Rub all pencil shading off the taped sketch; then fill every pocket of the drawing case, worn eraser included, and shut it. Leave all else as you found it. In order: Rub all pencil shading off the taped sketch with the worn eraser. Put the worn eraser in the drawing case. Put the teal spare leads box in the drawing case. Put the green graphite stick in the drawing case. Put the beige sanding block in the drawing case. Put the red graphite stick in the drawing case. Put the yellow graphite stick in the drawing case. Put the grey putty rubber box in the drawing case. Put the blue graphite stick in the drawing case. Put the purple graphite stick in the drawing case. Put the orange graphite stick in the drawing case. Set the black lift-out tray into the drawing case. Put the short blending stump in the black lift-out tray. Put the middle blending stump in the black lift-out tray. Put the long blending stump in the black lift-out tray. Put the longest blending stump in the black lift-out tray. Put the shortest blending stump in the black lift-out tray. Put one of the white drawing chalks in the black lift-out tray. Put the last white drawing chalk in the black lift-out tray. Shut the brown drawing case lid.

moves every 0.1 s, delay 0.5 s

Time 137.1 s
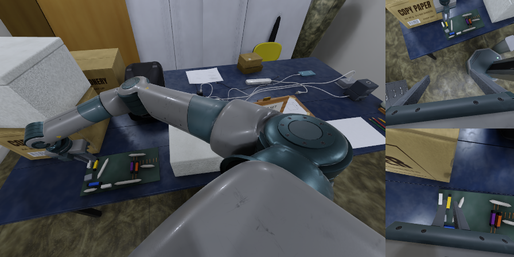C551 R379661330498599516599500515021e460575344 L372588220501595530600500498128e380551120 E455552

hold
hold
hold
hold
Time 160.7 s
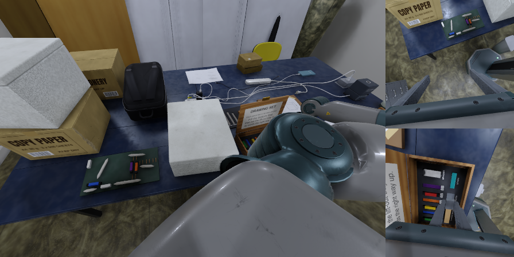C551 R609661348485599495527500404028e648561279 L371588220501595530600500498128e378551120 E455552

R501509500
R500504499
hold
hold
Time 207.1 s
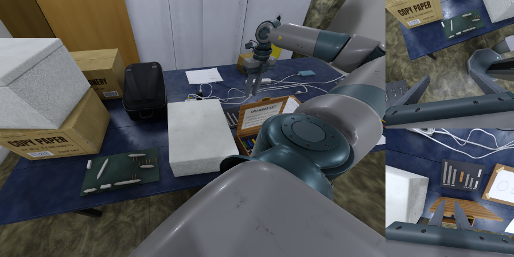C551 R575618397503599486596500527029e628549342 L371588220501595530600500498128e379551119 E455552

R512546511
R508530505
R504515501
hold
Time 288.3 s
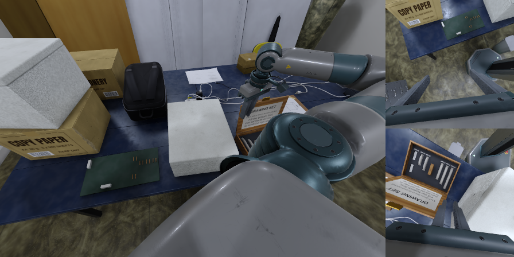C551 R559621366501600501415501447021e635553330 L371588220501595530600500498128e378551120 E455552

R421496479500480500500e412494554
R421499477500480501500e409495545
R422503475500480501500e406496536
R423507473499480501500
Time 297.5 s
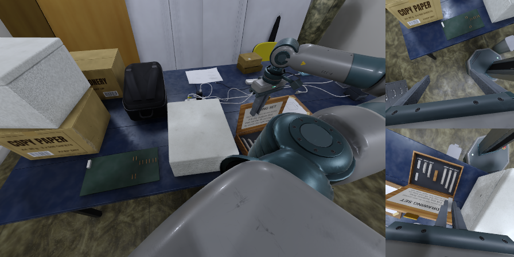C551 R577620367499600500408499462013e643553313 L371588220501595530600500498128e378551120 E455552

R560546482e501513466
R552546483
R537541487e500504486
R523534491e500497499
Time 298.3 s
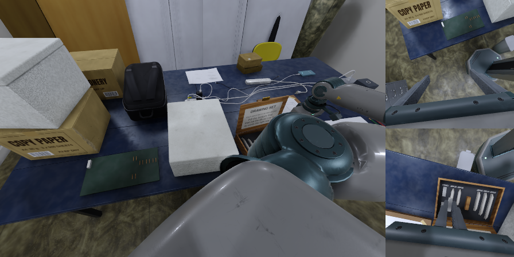C551 R625649358499600500404500473013e648560279 L371588220501595530600500498128e378551120 E455552

hold
hold
hold
hold
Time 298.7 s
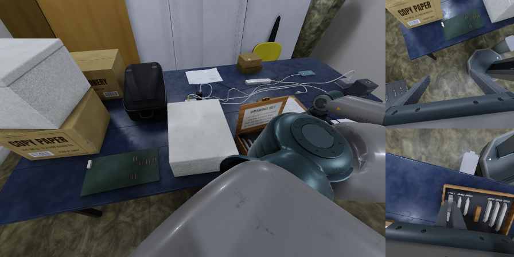C551 R631659356500600500404500473013e648559279 L371589220501595530600500498128e378551120 E455552

hold
R499500499
hold
hold
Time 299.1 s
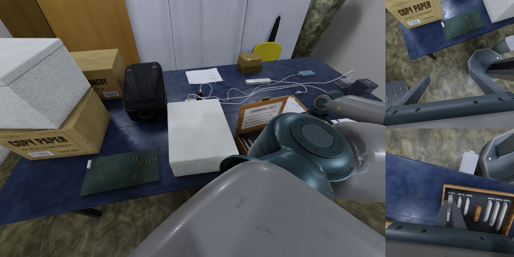C551 R631658356500600500404500474013e648559279 L371588220501595530600500498128e378551120 E455552

hold
R500499500
hold
hold
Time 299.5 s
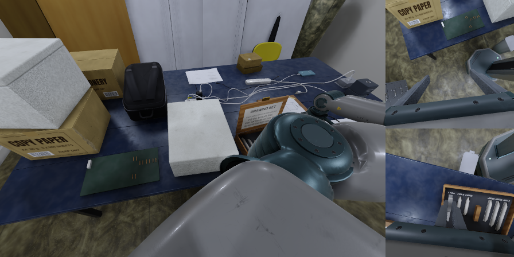C551 R631658356500600500404500474013e648559279 L371588220501595530600500498128e378551120 E455552

R499508500
R499516500500500499500
R499519500
R500517500
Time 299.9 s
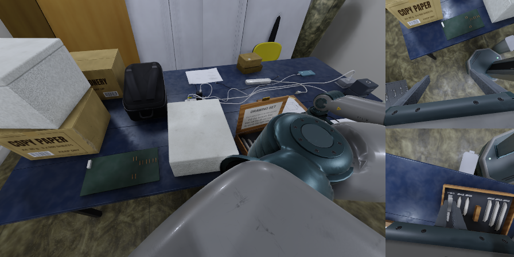C551 R631658356500600500404500474013e648559279 L371588220501595530600500498128e378551120 E455552

R500515499
R501513499e499510501
R500508499
hold
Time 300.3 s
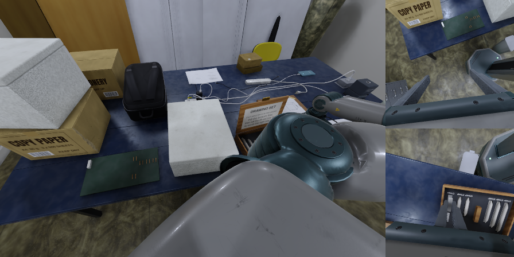C551 R631661356500600500404500474013e648560280 L371588220501595530600500498128e378551120 E455552

hold
R500500500
hold
R500500500500499500510
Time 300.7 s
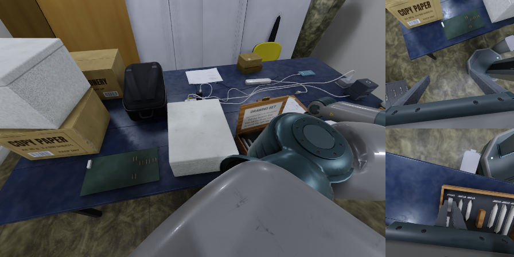C551 R631667355501600500404501474013e648562281 L371588220501595530600500498128e378551120 E455552

R500499500500499500506
hold
hold
hold
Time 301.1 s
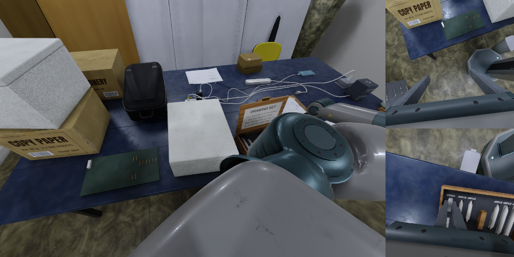C551 R631668355500600500404501474013e647563281 L371588220501595530600500498128e378551120 E455552

hold
R500491500500501500500
R498481500
R489464504500501500500e501485500
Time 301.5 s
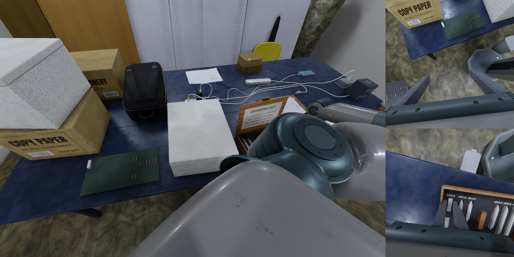C551 R631668356501600500404501473019e647563281 L371588220501595530600500498128e378551120 E455552

R477451508e501481504
R461443514e501478512
R448441516500500500503e500479522
R438444517e499484531
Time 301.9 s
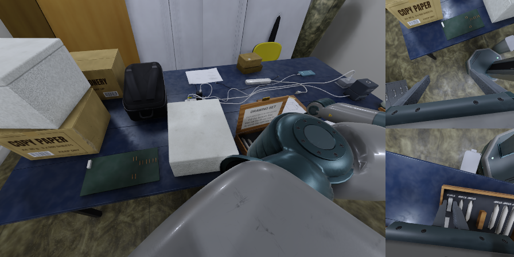C551 R631667356501600500404501473019e647563281 L371588220501595530600500498128e378551120 E455552

R432448516e496488540 Le500500501
R427453515e493491548
R424457513e490495554
R421462511500500501500e486499561
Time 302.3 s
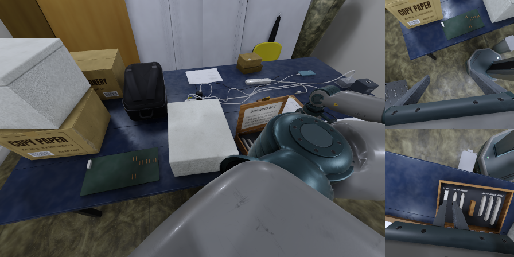C551 R624652358501600501403501474019e648556282 L371588220501595530600500498128e378551120 E455552

R420467510501500502500
R417471508502500502500
R416475505503500502500
R415479503503500501500
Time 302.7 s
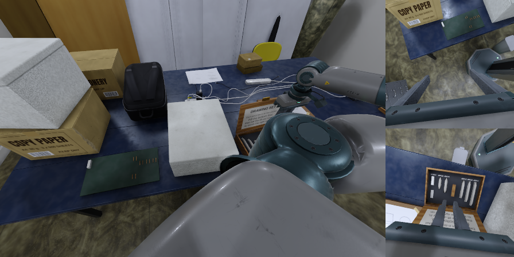C551 R601633364501600501403501474022e647551295 L371588220501595530600500498128e378551120 E455552

R415482501503501502500
R414486499503501502500
R414490497504500502500
R414493495504500501500
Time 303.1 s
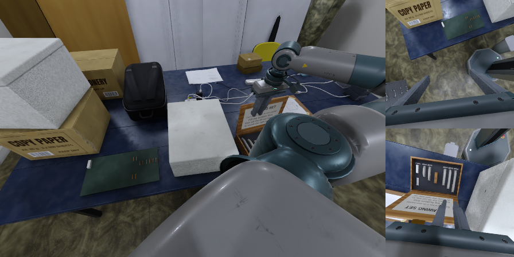C551 R573620368500600502403501474022e641551317 L371588220501595530600500498128e378551120 E455552

R414496493504500502500
R414499491504500502500e411501560 Le500501500
R414502489504500502500e406499551
R414504487504500502500
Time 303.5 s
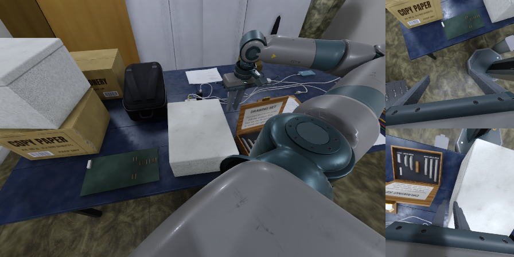C551 R542614370499600506403501475022e625551345 L371588220501595530600500498128e379551120 E455552

R415507486504501502500
R415510484504501502500
R416512483504500502500e401506515
R417514481504500502500
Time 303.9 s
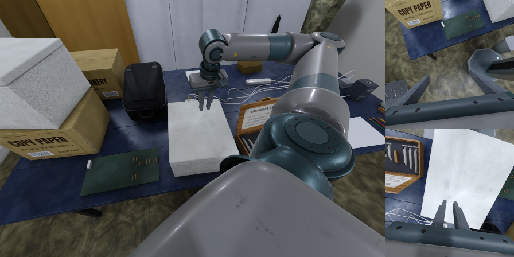C551 R511612368498599511403501475022e597552370 L371588220501595530600500498128e379551119 E455552

R418516480504500502500
R419519478504500502500
R420521477504500502500
R421523477504500503500e417513479
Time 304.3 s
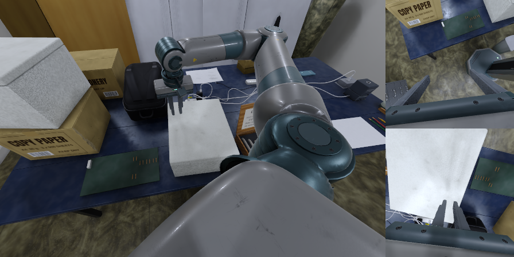C551 R481614364497599516403501476022e562553384 L371588220501595530600500498128e379552119 E455552

R422525476504500503500
R423527475505500503500
R424528473504500502500
R426531473504500502500
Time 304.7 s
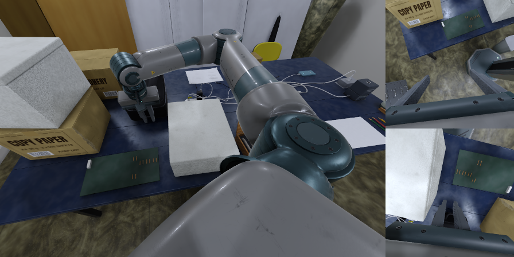C551 R451620357496598520403501476022e528556385 L371588219501595530600500498128e379552119 E455552

R427533472504500502500
R428535472504500503500
R430538472504500502500
R435541474504500502500
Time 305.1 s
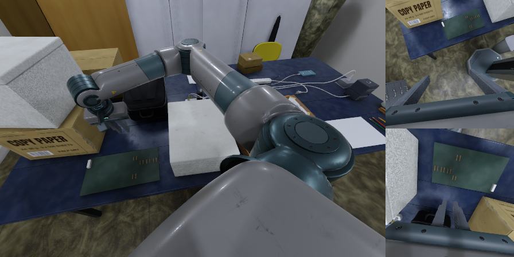C551 R422629348495597525403501477022e498561376 L372588219501595530600500498128e380552120 E455552

R442542477504499502500
R457539486504499503500
R472532494
R487520501
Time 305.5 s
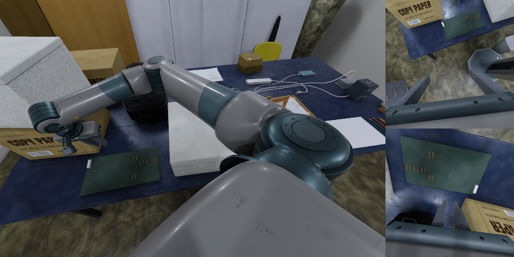C551 R396640338494595530403501477022e474568360 L372588220501595530600500498128e380551120 E455552

R496509503
hold
R502500501
hold
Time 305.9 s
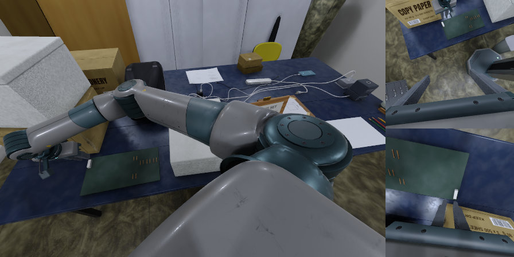C551 R374655329493594534403501477022e457576339 L372588220501595530600500498128e380551120 E455552

hold
hold
hold
hold
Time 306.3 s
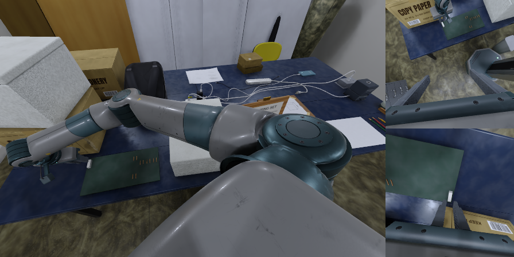C551 R370660329492593535403500477022e455579335 L372588220501595530600500498128e380551120 E455552

R502499500
R503499500
hold
hold
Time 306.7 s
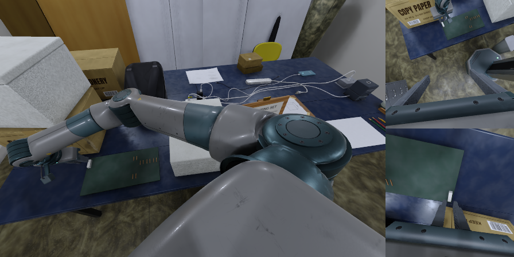C551 R371660329491593535403500477022e455579335 L372588220501595530600500498128e380551120 E455552

hold
hold
hold
hold
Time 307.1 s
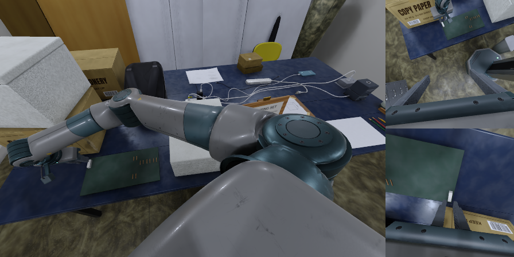C551 R371660329491593535403500477022e455579335 L372588220501595530600500498128e380551120 E455552

R501508502
R500517504501500500500
R500522505
R499519505
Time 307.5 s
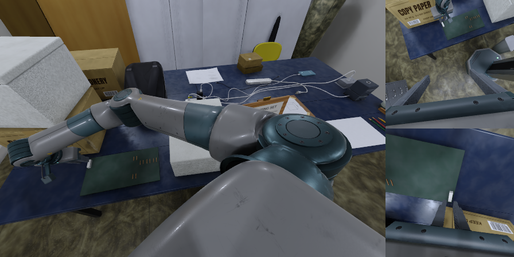C551 R371660329491593535403500477022e455579335 L372588220501595530600500498128e380551120 E455552

R500516505
R500513504
R500509503
hold
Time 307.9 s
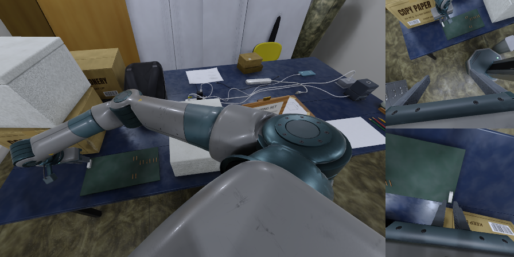C551 R371663330492593535403500477022e455581335 L372588220501595530600500498128e380551120 E455552

hold
hold
R502499500500500500488
hold
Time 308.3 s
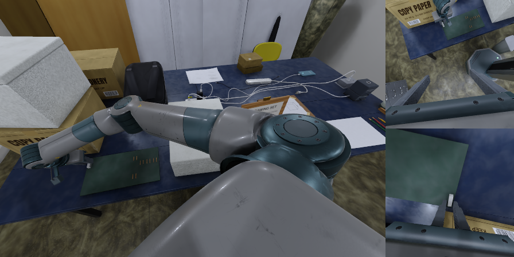C551 R370670332492593536403500477022e455584332 L372588220501595530600500498128e380551120 E455552

hold
hold
R501499500
hold
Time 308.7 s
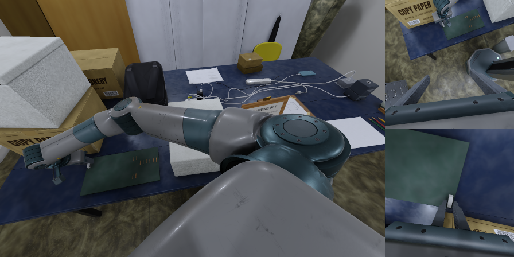C551 R370671332492593536403500477022e455585332 L372588220501595530600500498128e380551120 E455552

hold
R501491500
R503480500
R513460501
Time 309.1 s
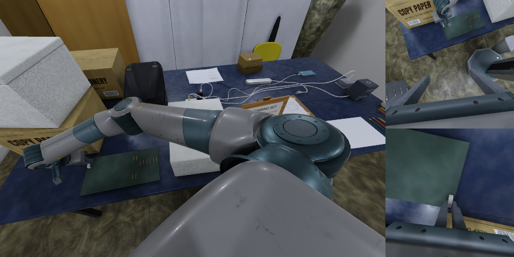C551 R370671332492593536403500477012e455585332 L372588220501595530600500498128e380551120 E455552

R526443502
R542431509e527460551
R556429516499500500500e536457557
R566431523
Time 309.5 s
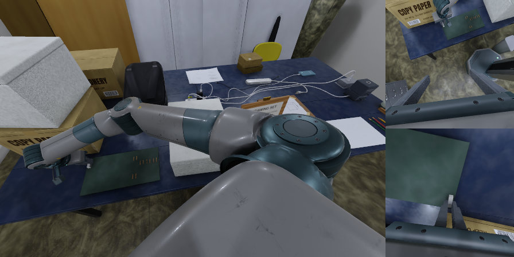C551 R370671332492593536403500477012e455585332 L372588220501595530600500498128e380551120 E455552

R571435526
R574439529500500499500
R576442529
R578445530
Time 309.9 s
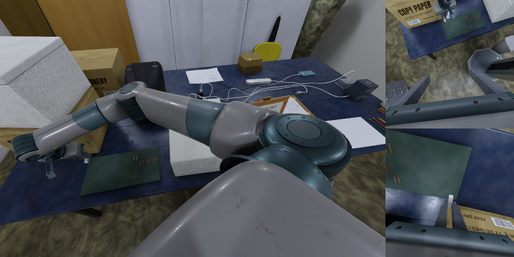C551 R377654333491593536403500477012e460575344 L372588220501595530600500498128e380551120 E455552

R580447530
R581450531e573456532
R583453531e581453528
R584455530500500499500e586460522
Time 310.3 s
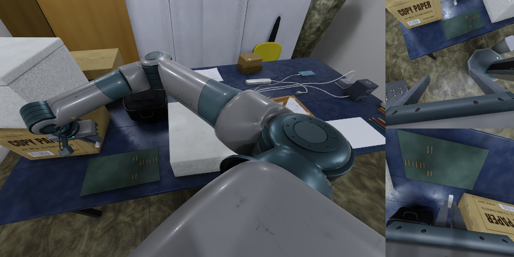C551 R400631341490593535403499476012e478562364 L372588220501595530600500498128e380552120 E455552

R586457529e589473515
R587460529e596482510
R588463529499500498500e598487502
R590467528e602492494
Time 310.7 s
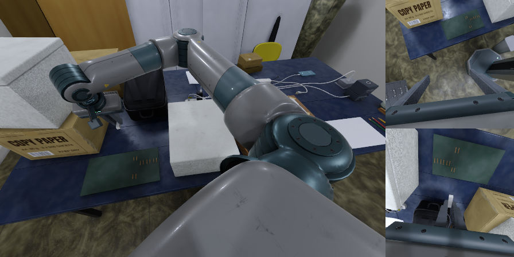C551 R427612352490593535403499476012e503550378 L372588219501595530600500498128e380552119 E455552

R591469527
R593473525500499499500
R594476524
R596482523
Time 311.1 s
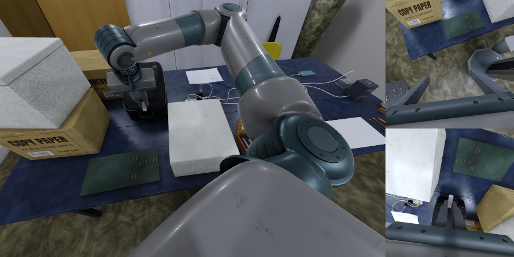C551 R457597362490593536403498476012e535538385 L372588219501595530600500498128e380552119 E455552

R596486521
R597492519
R597497517
R598504514
